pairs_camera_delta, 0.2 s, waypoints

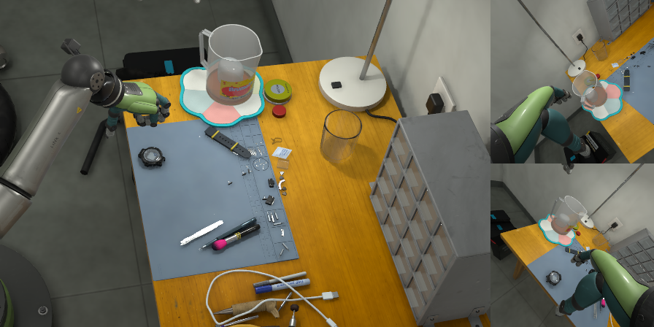R -216 -79 1603, -10 61 79, 85 -35 38, 92, tips 15 -7 125, 24 100 125, 7 101 126, -10 40 67, -22 39 60. L -158 -345 1683, -9 60 80, -99 2 -12, 96, tips 15 12 123, 21 -106 124, 4 -106 125, -13 -107 122, -28 -104 102. Camera 2131, 9 -60 -80

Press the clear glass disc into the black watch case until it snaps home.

R: position x=-14 y=-3 z=-19 rotation rx=-0.2 ry=-0.3 rz=+0.1 grip=+4 thumb thumb_x=+0 thumb_y=-6 thumb_z=-1 index index_x=-1 index_y=+4 index_z=-1 middle middle_x=+0 middle_y=+6 middle_z=+0 ring ring_x=+0 ring_y=+0 ring_z=-1 little little_x=+1 little_y=+0 little_z=-1 | L: position x=+0 y=+0 z=+0 rotation rx=+0.1 ry=+0.0 rz=+0.0
